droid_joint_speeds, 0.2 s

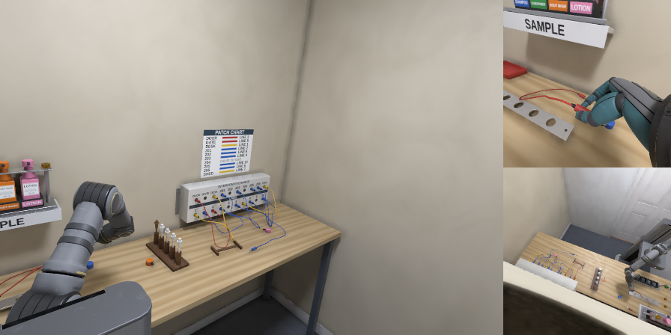R joints 42 44 7 92 -112 -55 103, 532 -136 140, 5 62 -79, 99 6 11, 2, tips 13 29 104, 13 50 105, 5 38 53. Torso joints 579. Base. Camera -518 49 777, 70 -67 -26, -66 -74 11

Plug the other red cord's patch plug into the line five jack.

[0.47, -0.24, -0.17, 0.52, 0.29, 0.02, -0.46, 1.00, 0.000, 0.000, 0.000, 0.000, 0.000, 0.000, 0.000, 0.000, 0.000, 0.000, 0.000, 0.000, 0.00]
